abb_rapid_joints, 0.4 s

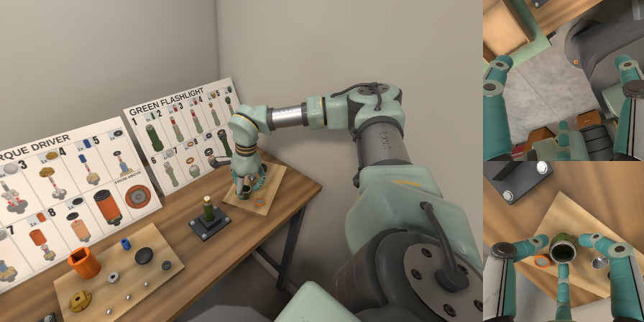R joints 98 68 -114 101 -115 87 -110, 448 -428 50, 0 0 -100, 45 -89 0, 49, tips 0 -32 147, 29 16 147, -28 17 147. L joints 116 43 -59 134 -92 137 -38, 248 191 366, 0 0 -100, 0 -100 0, 142, tips 0 82 147, 71 -41 147, -71 -41 147. Torso joints 414. Base. Head -44 39. Camera 87 -61 580, 56 -54 -63, -70 -72 0
T_ROB_R: MoveAbsJ [97.9,68.0,-114.0,100.9,-115.5,86.7,-109.8], vmax, fine, tool0;
T_ROB_R: g_MoveTo 49.1;
T_ROB_R: Set_thumb [0.0,-32.1,147.0];
T_ROB_R: Set_index [28.6,16.2,146.9];
T_ROB_R: Set_middle [-28.2,16.5,146.8];
T_ROB_L: MoveAbsJ [116.1,43.2,-58.7,133.6,-91.9,137.2,-37.5], vmax, fine, tool0;
T_ROB_L: g_MoveTo 142.1;
T_ROB_L: Set_thumb [0.0,82.0,146.6];
T_ROB_L: Set_index [71.1,-41.0,146.5];
T_ROB_L: Set_middle [-71.1,-41.0,146.5];
Set_torso [413.8];
Set_base [0.0,0.0,0.0];
Set_head [-44.1,38.9];

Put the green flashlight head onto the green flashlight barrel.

T_ROB_R: MoveAbsJ [97.2,67.9,-113.9,100.9,-115.6,85.8,-109.3], vmax, fine, tool0;
T_ROB_R: g_MoveTo 22.8;
T_ROB_R: Set_thumb [0.0,-22.9,147.0];
T_ROB_R: Set_index [21.1,11.7,146.9];
T_ROB_R: Set_middle [-20.7,12.1,146.8];
